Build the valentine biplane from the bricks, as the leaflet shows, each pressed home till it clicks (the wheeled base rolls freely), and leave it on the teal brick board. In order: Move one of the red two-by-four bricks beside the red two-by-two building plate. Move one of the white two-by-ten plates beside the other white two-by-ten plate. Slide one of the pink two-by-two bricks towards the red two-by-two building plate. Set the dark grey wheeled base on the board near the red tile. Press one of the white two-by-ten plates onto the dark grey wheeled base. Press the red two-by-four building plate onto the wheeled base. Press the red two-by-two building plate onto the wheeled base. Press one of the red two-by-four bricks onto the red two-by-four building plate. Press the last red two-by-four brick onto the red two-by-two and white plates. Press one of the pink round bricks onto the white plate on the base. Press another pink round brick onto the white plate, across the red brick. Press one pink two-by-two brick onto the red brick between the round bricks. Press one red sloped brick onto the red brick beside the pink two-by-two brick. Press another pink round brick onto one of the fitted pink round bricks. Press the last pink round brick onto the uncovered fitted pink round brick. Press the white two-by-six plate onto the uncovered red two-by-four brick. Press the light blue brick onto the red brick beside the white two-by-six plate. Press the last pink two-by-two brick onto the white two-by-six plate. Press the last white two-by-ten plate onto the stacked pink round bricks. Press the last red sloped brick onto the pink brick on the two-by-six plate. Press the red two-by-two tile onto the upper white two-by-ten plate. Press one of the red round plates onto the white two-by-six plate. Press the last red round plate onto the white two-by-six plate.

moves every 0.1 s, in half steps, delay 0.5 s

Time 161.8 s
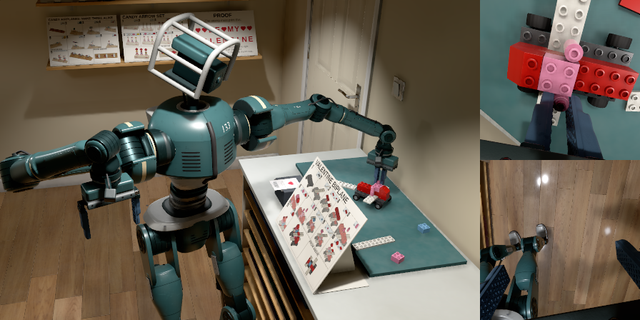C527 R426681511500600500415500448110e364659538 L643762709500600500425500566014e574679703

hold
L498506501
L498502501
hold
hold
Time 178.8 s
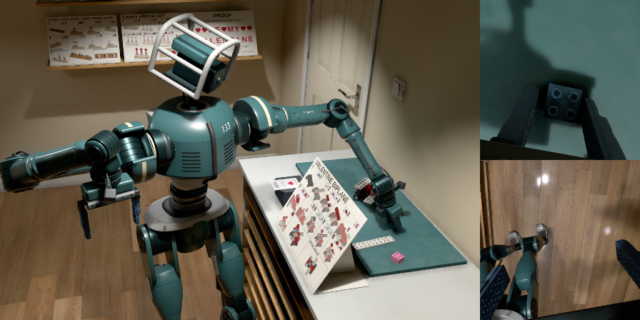C527 R426681511500600500415500448110e364660538 L648778655539591515537500407044e587677685

L504496498481502543500
L503506496485502529500
L502508499493500517500
hold
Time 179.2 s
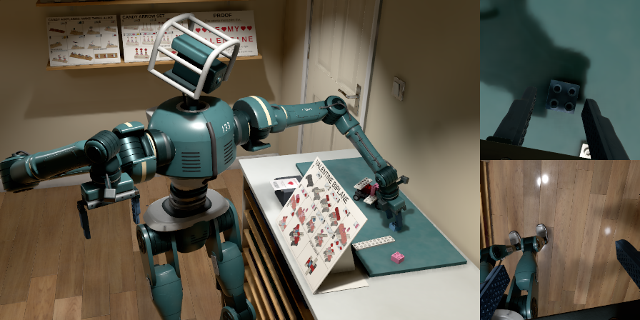C527 R426681511500600500415500448110e364660538 L647771655528595512538500407048e585675688

L500502500
hold
hold
hold
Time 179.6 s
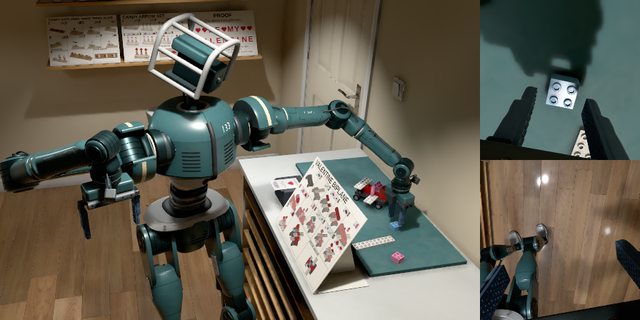C527 R426681511500600500415500448110e364660538 L648771656501600500537500407048e588677683

L502510499
L504522498
L503528496
L502524499
L500516500
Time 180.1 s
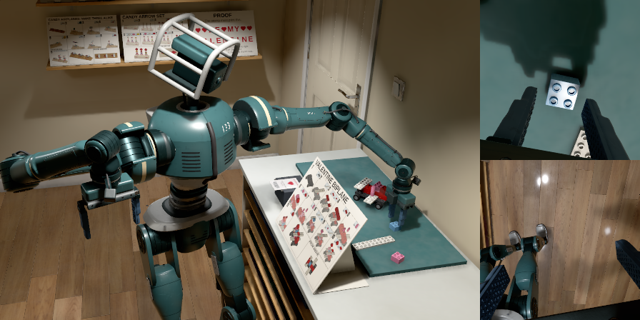C527 R426681511500600500415500448110e364660538 L648772656500600500538500407048e589678681

L500508500
L500504500
hold
hold
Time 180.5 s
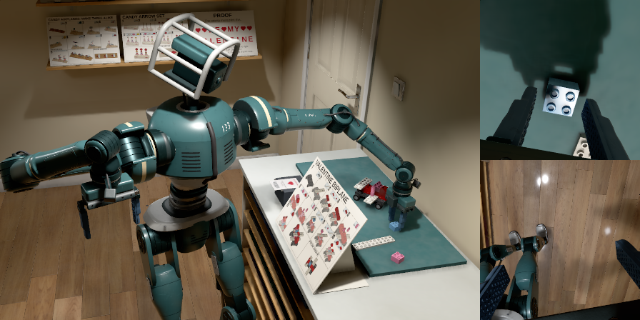C527 R426681511500600500415500448110e364660538 L648775655500600500537500407048e589680679

L500500500500500500473
hold
hold
hold
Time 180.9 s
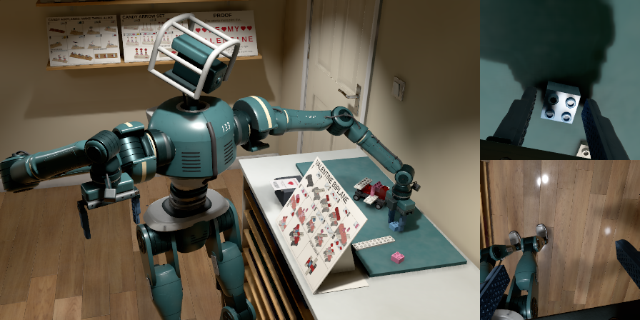C527 R426681511500600500415500448110e364660538 L648778655500600500538500407048e590681677

hold
hold
hold
hold
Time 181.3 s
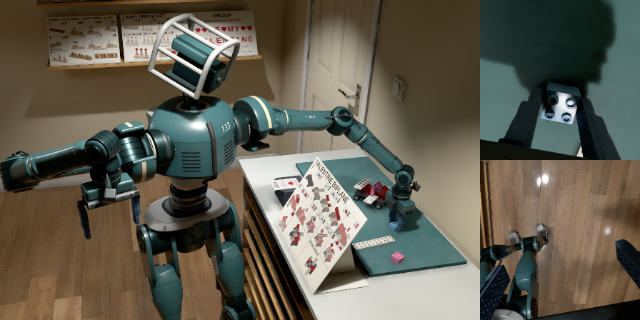C527 R426681511500600500415500448110e364660538 L648778655500600500538500407032e590681677

L498480505
L496460515500504500500
L489446541500518500500
L481446567500534500500
L477450585500548500500
L474454588500558500500
Re498500501 L475456590500562500500e453480567
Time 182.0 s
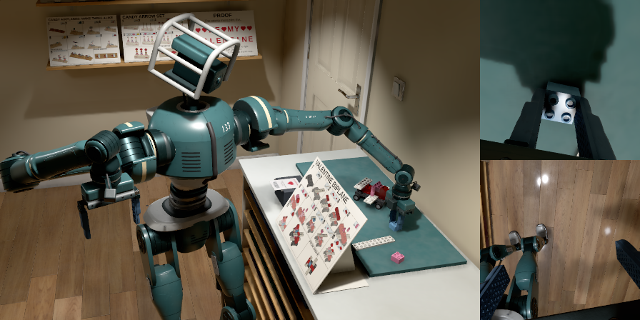C527 R426681511500600500415500448110e364660538 L648776655500600500537500407031e590680678

L474456593500562500500
L473458591498562501500
L473458595500564500500
L474464593500562500500
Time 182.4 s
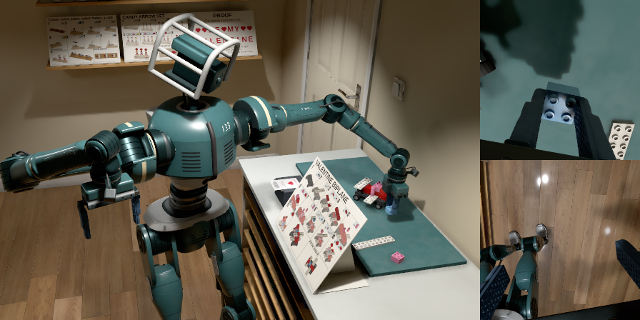C527 R426681511500600500415500448110e364660538 L645765668500600500516500401031e584673691

L475474590502556499500
L481506571500538500500
L488536548500522500500
L495546522
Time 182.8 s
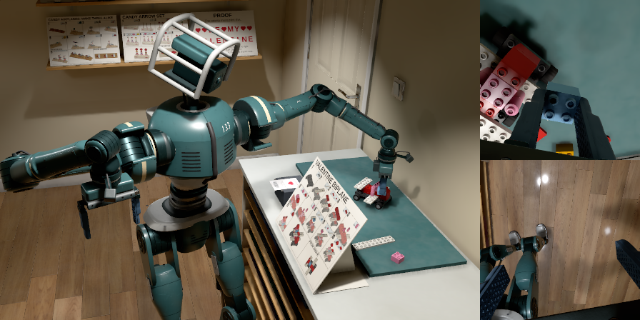C527 R426681511500600500415500448110e364659538 L639756687500600500471500404031e573669705

L499538507
L500522500
hold
hold
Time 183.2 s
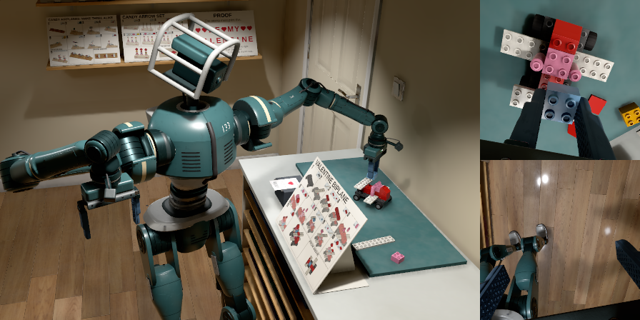C527 R425681511500600500415500448110e364659538 L634751706500600500437500422031e565667712

hold
L505500496501500502500
L509502491
L511504490
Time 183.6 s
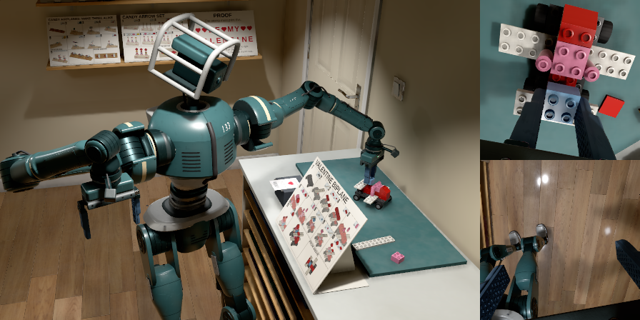C527 R426681511500600500415500448110e364659538 L633759709500600500434500425031e566669711

L506504495502500499500
L503506496
L499510498
L500510500
L500508500
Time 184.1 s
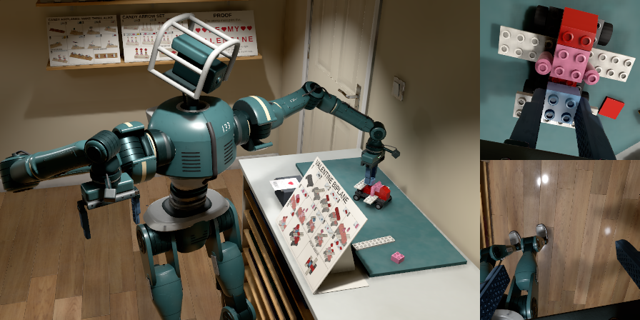C527 R426681511500600500415500448110e364659538 L634759708499600500434500425031e568670710

L500506500
L500504500
hold
L500502500
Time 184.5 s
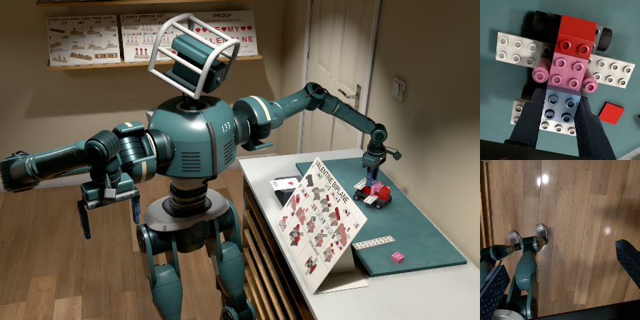C527 R426681511500600500415500448110e364659538 L635761707500600501434501425031e569670709

hold
hold
hold
L500506500
